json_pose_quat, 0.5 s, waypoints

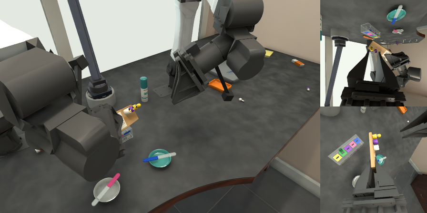R 290 -43 153, -29 63 -72, 44 75 49, 8. L 291 117 147, -33 -76 -56, 85 -50 16, 24. Camera 623 -146 447, -66 43 -61, 54 84 0
{"right": {"position": [0.290, -0.043, 0.153], "rotation": [0.215, -0.170, -0.911, -0.307], "gripper": 0.008}, "left": {"position": [0.291, 0.117, 0.147], "rotation": [0.293, 0.785, 0.408, -0.363], "gripper": 0.024}}

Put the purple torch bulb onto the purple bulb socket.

{"right": {"gripper": 0.000}, "left": {"position": [0.351, 0.290, 0.128], "rotation": [0.258, 0.712, 0.615, -0.222]}}
